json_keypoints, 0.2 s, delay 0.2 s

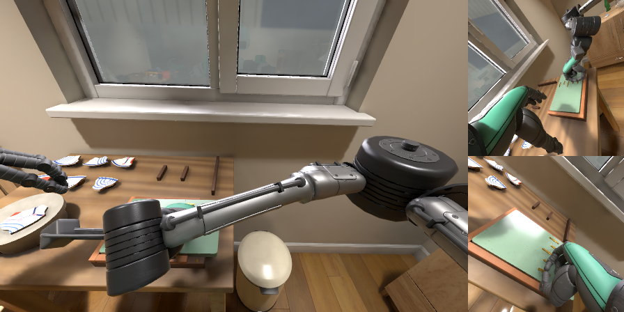R 425 84 36, -1 5 -100, 99 -10 -1, 0, tips 17 37 106, 19 54 108, 7 45 63, -10 43 56, -22 42 51. L 433 310 167, 13 -22 -97, -52 82 -26, 93, tips 15 8 124, 21 -101 126, 4 -101 126, -13 -102 122, -28 -102 104. Base. Camera 228 -9 389, 83 -9 -56, -9 -100 3
{"right": {"points": [426.0, 78.5, 155.9, 415.4, 85.2, 36.1, 435.3, 83.1, 35.9], "thumb": [17.4, 37.3, 106.3], "index": [18.9, 53.6, 107.6], "middle": [6.6, 45.4, 62.8], "ring": [-10.0, 42.7, 56.0], "little": [-21.9, 42.0, 50.9]}, "left": {"points": [417.3, 336.2, 283.2, 403.7, 356.2, 152.7, 462.2, 263.4, 181.6], "thumb": [15.0, 7.6, 124.2], "index": [21.3, -101.2, 125.7], "middle": [3.8, -100.7, 125.7], "ring": [-12.6, -101.8, 121.5], "little": [-28.1, -101.5, 103.8]}, "base": [0.0, 0.0, 0.000]}

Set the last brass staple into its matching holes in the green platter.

{"right": {"points": [425.7, 78.5, 151.6, 415.0, 85.1, 31.9, 434.9, 83.1, 31.6], "thumb": [18.4, 42.2, 103.9], "index": [19.7, 49.2, 105.0], "middle": [6.6, 44.6, 63.3], "ring": [-10.5, 42.2, 56.5], "little": [-21.4, 41.6, 51.2]}, "left": {"points": [417.4, 336.2, 283.0, 403.8, 356.1, 152.5, 462.1, 263.6, 181.4], "thumb": [15.0, 7.4, 124.3], "index": [21.3, -101.2, 125.8], "middle": [3.8, -100.8, 125.7], "ring": [-12.6, -101.0, 121.3], "little": [-28.2, -101.7, 104.3]}, "base": [-0.1, 0.0, 0.000]}
